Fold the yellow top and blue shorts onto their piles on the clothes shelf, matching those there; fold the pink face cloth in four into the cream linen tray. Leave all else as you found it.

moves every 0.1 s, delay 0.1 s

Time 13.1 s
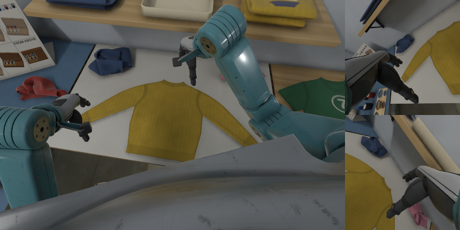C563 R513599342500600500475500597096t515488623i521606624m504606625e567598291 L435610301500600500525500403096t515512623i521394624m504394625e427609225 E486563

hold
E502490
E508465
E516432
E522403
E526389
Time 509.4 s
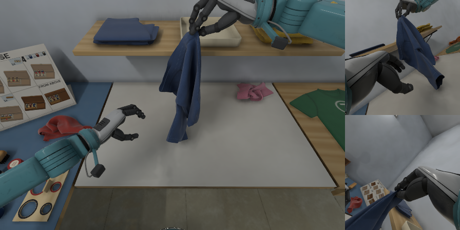C550 R514542355424564514437423511000t514537625i526547625m503550626e606533291 L471605327556573539473561426050t515486625i521421625m504421625e382586244 E500550

L494498502493497492500
L494498502494497492500
L494498503494497492500
L494499504494498492500
L494499506494497491500
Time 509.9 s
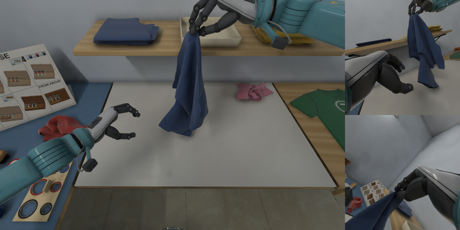C550 R514542355424564514437423511000t514537625i526547625m503550626e606533291 L469604328565568534485555418050t515486625i521421625m504421625e381585242 E500550

L495498506494497491500
L496498506493497492500
L495498508493497492500
L495499509494497492500
L495499510494497492500
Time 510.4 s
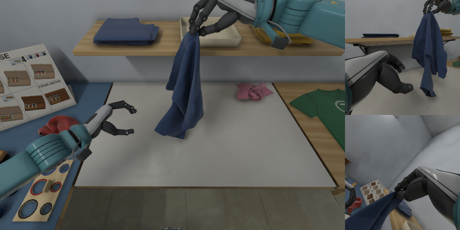C550 R514542355424564514437423511000t514537625i526547625m503550626e606533291 L466603331573562530498546411050t515486625i521421625m504421625e380585243 E500550

L496498511494497492500
L496498511494497492500
L496499512494497492500
L497499513493497492500
L497499514493497492500
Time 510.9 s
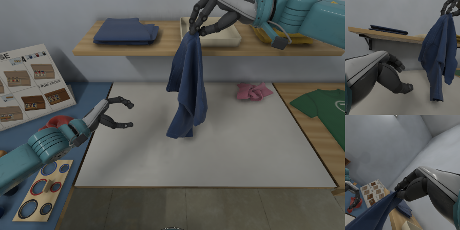C550 R514542355424564514437423511000t514537625i526547625m503550626e606533291 L464602337580553527508535407050t515486625i521421625m504421625e381585245 E500550

L497499514494497492500
L498499514494497492500
L498499514494498492500
L498499513495498493500
L498498513496498494500
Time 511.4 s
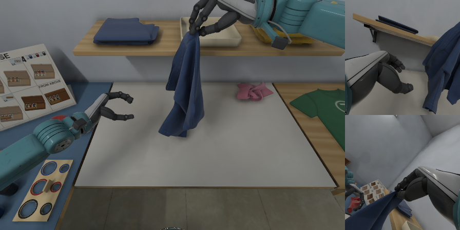C550 R514542355424564514437423511000t514537625i526547625m503550626e606533291 L463601344586544525517522404050t515486625i521421625m504421625e382584251 E500550

L499499512496498495500
L499499511496498495500
L500500509496498496500
L499500508497498496500
L499500506498499497500
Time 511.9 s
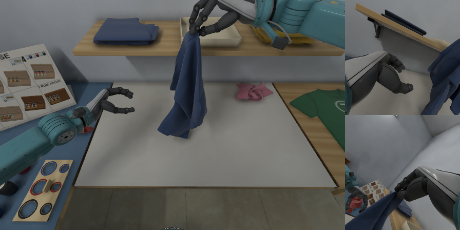C550 R514542355424564514437423511000t514537625i526547625m503550626e606533291 L463600349589538525522513403050t515486625i521421625m504421625e384584255 E500550

L499500505498499498500
L500499503
hold
hold
hold
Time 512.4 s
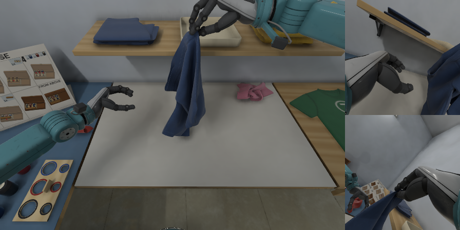C550 R514542355424564514437423511000t514537625i526547625m503550626e606533291 L463600352590535525524509403050t515486625i521421625m504421625e385584256 E500550

hold
hold
hold
hold
hold
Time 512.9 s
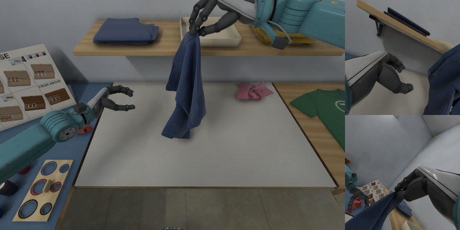C550 R514542355424564514437423511000t514537625i526547625m503550626e606533291 L463600352590535525524509403050t515486625i521421625m504421625e385584256 E500550

hold
hold
hold
hold
hold
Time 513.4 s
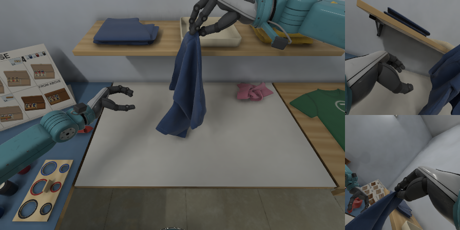C550 R514542355424564514437423511000t514537625i526547625m503550626e606533291 L463600352590535525524509403050t515486625i521421625m504421625e385584256 E500550

hold
hold
hold
hold
hold
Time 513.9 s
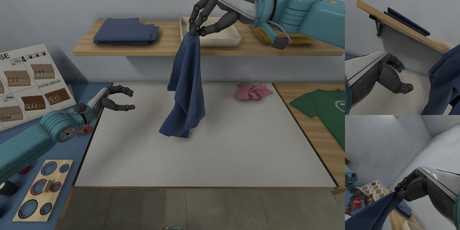C550 R514542355424564514437423511000t514537625i526547625m503550626e606533291 L463600352590535525524509403050t515486625i521421625m504421625e385584256 E500550

hold
hold
hold
hold
hold
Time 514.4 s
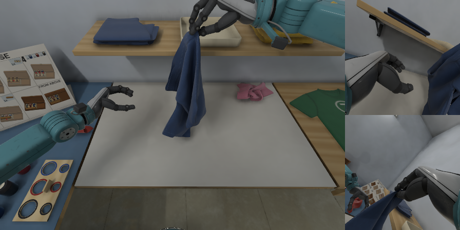C550 R514542355424564514437423511000t514537625i526547625m503550626e606533291 L463600352590535525524509403050t515486625i521421625m504421625e385584256 E500550

hold
hold
hold
hold
hold
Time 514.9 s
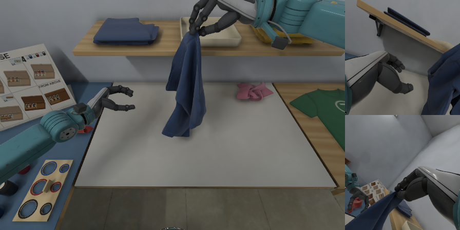C550 R514542355424564514437423511000t514537625i526547625m503550626e606533291 L463600352590535525524509403050t515486625i521421625m504421625e385584256 E500550

hold
hold
hold
hold
hold
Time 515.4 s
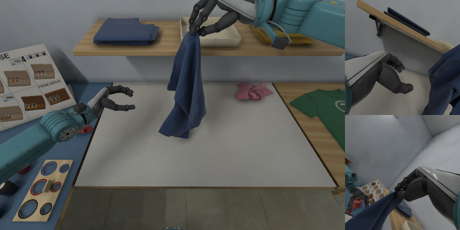C550 R514542355424564514437423511000t514537625i526547625m503550626e606533291 L463600352590535525524509403050t515486625i521421625m504421625e385584256 E500550

hold
hold
hold
hold
hold
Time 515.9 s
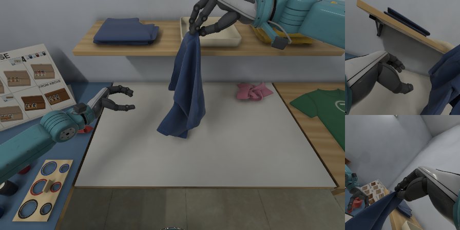C550 R514542355424564514437423511000t514537625i526547625m503550626e606533291 L463600352590535525524509403050t515486625i521421625m504421625e385584256 E500550

hold
hold
hold
hold
hold
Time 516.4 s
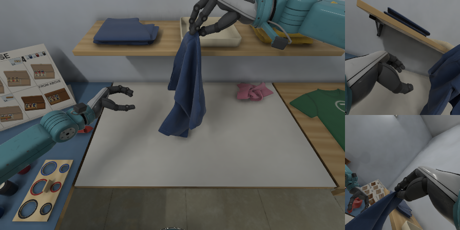C550 R514542355424564514437423511000t514537625i526547625m503550626e606533291 L463600352590535525524509403050t515486625i521421625m504421625e385584256 E500550

hold
hold
hold
hold
hold
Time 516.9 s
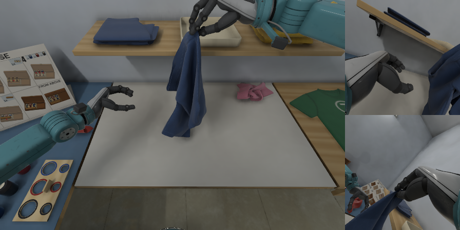C550 R514542355424564514437423511000t514537625i526547625m503550626e606533291 L463600352590535525524509403050t515486625i521421625m504421625e385584256 E500550

hold
hold
hold
hold
hold
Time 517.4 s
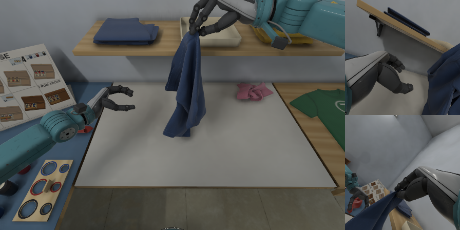C550 R514542355424564514437423511000t514537625i526547625m503550626e606533291 L463600352590535525524509403050t515486625i521421625m504421625e385584256 E500550

hold
hold
hold
hold
hold
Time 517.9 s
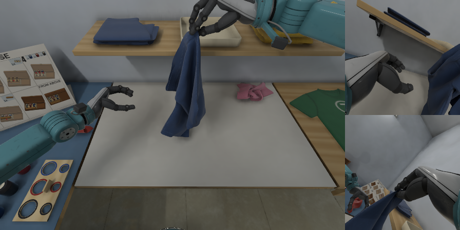C550 R514542355424564514437423511000t514537625i526547625m503550626e606533291 L463600352590535525524509403050t515486625i521421625m504421625e385584256 E500550

hold
hold
hold
hold
hold
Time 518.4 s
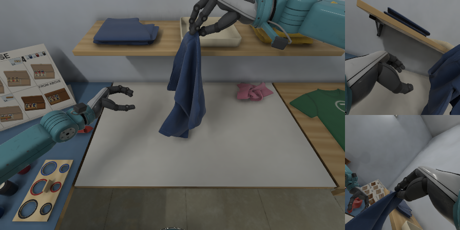C550 R514542355424564514437423511000t514537625i526547625m503550626e606533291 L463600352590535525524509403050t515486625i521421625m504421625e385584256 E500550

hold
hold
hold
hold
hold
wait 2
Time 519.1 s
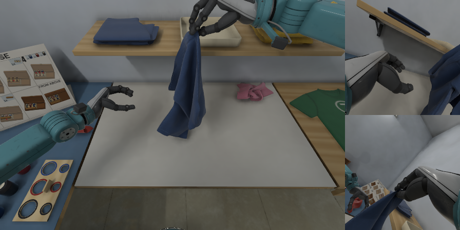C550 R514542355424564514437423511000t514537625i526547625m503550626e606533291 L463600352590535525524509403050t515486625i521421625m504421625e385584256 E500550

hold
hold
hold
hold
hold
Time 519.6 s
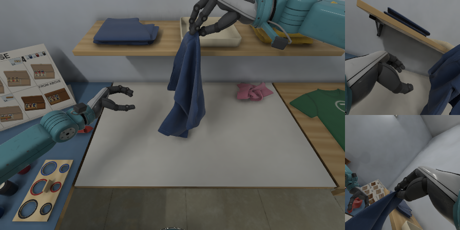C550 R514542355424564514437423511000t514537625i526547625m503550626e606533291 L463600352590535525524509403050t515486625i521421625m504421625e385584256 E500550

hold
hold
hold
hold
hold
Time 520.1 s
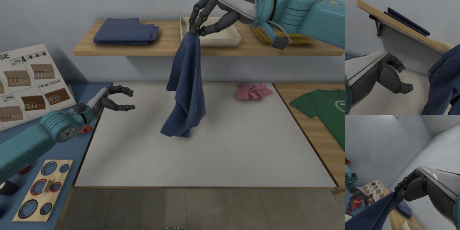C550 R514542355424564514437423511000t514537625i526547625m503550626e606533291 L463600352590535525524509403050t515486625i521421625m504421625e385584256 E500550

hold
hold
hold
hold
hold
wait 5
